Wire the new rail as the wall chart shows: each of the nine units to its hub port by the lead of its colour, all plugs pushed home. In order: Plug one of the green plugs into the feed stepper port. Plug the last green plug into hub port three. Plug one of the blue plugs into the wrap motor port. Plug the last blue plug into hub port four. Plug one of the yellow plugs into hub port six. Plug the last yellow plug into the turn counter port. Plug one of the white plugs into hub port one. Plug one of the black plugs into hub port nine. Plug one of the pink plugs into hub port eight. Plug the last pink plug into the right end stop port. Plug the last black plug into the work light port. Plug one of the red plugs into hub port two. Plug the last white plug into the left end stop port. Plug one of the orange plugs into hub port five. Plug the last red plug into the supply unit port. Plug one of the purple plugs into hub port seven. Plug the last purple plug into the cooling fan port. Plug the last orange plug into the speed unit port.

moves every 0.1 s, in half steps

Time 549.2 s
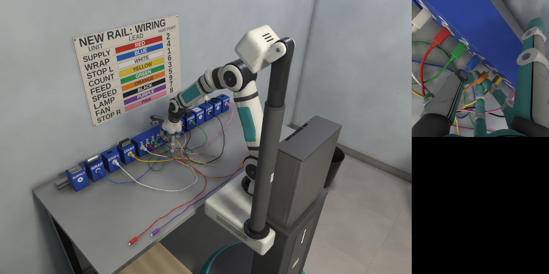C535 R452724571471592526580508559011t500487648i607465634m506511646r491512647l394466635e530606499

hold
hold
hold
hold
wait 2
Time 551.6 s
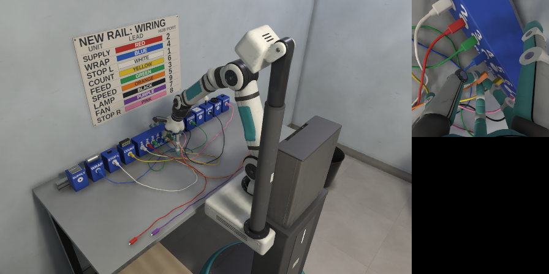C535 R454724571467593518565509575011t500487648i604466636m506511647r492512647l394465636e532606500

R500498500
R499500502
R499500502i501500499m498496498
R497498505
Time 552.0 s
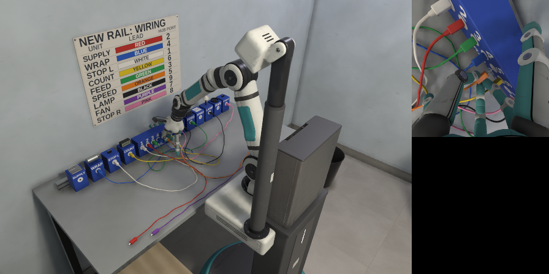C535 R453724571467593518565509575011t500487648i604467637m506511647r492512647l393465634e531606500

R497498505
R499498502i499500500m499496498r502497498
R500498502
R500498502500500500500
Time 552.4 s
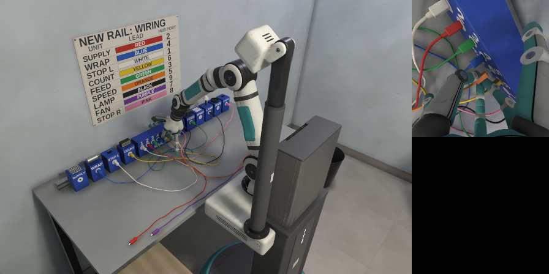C535 R453724572467593518565509575011t500487648i603467637m506511647r492511647l393465634e531606501

hold
hold
R502498500
R505498497
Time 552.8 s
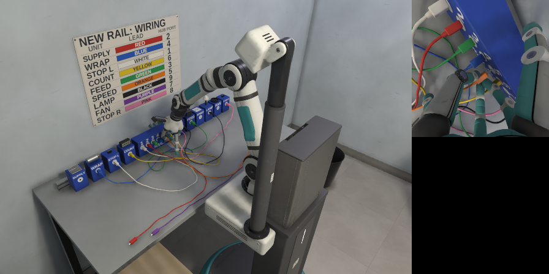C535 R453724572467593518565509575011t500487648i603467637m506511647r492511647l393465634e530607501

R506500499
hold
R502500501
R500500502
